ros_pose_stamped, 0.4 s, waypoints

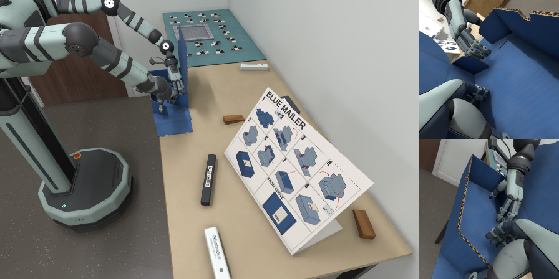R 554 -112 818, -15 7 -99, 48 88 -1, 61, tips 13 2 104, 18 76 105, 3 75 105, -10 76 102. L 606 44 793, 2 -2 -100, -26 96 -3, 81, tips 13 7 104, 17 -87 105, 2 -87 105, -11 -87 102. Base. Camera 598 -1027 1511, 12 69 -71, 99 -16 1
right_pose: {position: {x: 0.5538, y: -0.1122, z: 0.8176}, orientation: {x: -0.245, y: -0.966, z: -0.016, w: 0.084}}
right_gripper: {position: 0.0608}
right_thumb: {thumb_x: 0.0128, thumb_y: 0.0021, thumb_z: 0.1043}
right_index: {index_x: 0.0177, index_y: 0.0756, index_z: 0.1052}
right_middle: {middle_x: 0.0034, middle_y: 0.0753, middle_z: 0.1053}
right_ring: {ring_x: -0.0101, ring_y: 0.0762, ring_z: 0.1024}
left_pose: {position: {x: 0.6060, y: 0.0436, z: 0.7933}, orientation: {x: -0.134, y: 0.991, z: -0.012, w: 0.010}}
left_gripper: {position: 0.0806}
left_thumb: {thumb_x: 0.0126, thumb_y: 0.0072, thumb_z: 0.1043}
left_index: {index_x: 0.0173, index_y: -0.0869, index_z: 0.1050}
left_middle: {middle_x: 0.0023, middle_y: -0.0872, middle_z: 0.1053}
left_ring: {ring_x: -0.0108, ring_y: -0.0870, ring_z: 0.1021}
base: {forward: 0.0000, left: 0.0000, turn_left: 0.000}

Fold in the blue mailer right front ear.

right_pose: {position: {x: 0.5598, y: -0.0618, z: 0.8173}, orientation: {x: -0.243, y: -0.966, z: -0.015, w: 0.085}}
right_gripper: {position: 0.0575}
right_thumb: {thumb_x: 0.0130, thumb_y: 0.0049, thumb_z: 0.1049}
right_index: {index_x: 0.0177, index_y: 0.0726, index_z: 0.1052}
right_middle: {middle_x: 0.0033, middle_y: 0.0745, middle_z: 0.1053}
right_ring: {ring_x: -0.0101, ring_y: 0.0731, ring_z: 0.1024}
left_pose: {position: {x: 0.6029, y: 0.0446, z: 0.7797}, orientation: {x: -0.135, y: 0.991, z: 0.003, w: 0.000}}
left_thumb: {thumb_x: 0.0128, thumb_y: 0.0053, thumb_z: 0.1050}
left_index: {index_x: 0.0172, index_y: -0.0868, index_z: 0.1051}
left_middle: {middle_x: 0.0013, middle_y: -0.0924, middle_z: 0.1052}
left_ring: {ring_x: -0.0108, ring_y: -0.0871, ring_z: 0.1023}
